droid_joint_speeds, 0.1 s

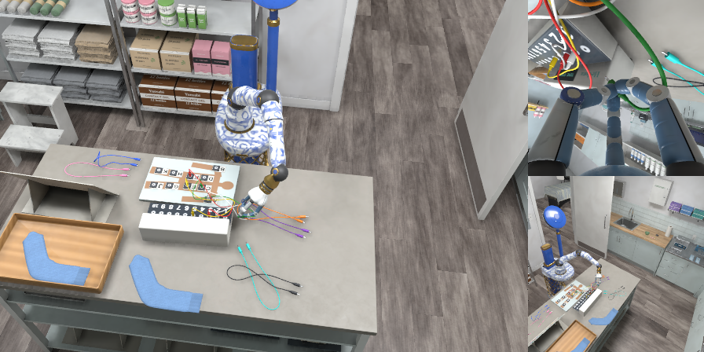R joints -40 50 -23 75 -34 53 14, 670 104 117, 41 -57 -71, 84 54 6, 1, tips 0 -6 142, 10 1 144, -10 2 144. Torso joints 530. Base. Camera 1857 306 1796, -64 -6 -76, -11 99 1

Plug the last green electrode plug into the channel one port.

[-0.15, 0.04, -0.25, -0.08, 0.21, 0.12, 1.02, 0.88, 0.000, 0.000, 0.000, 0.000, 0.000, 0.000, 0.000, 0.000, 0.000, 0.000, 0.000, 0.000, 0.00]
